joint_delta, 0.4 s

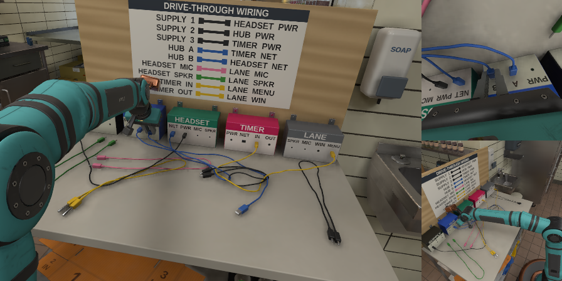R joints 9 11 91 -6 42 10, 888 -141 55, 56 -15 -82, 27 96 0, 15. Base. Camera -27 -227 490, 88 -14 -46, -12 -99 6

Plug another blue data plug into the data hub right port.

R500512487499494500486 B500500500
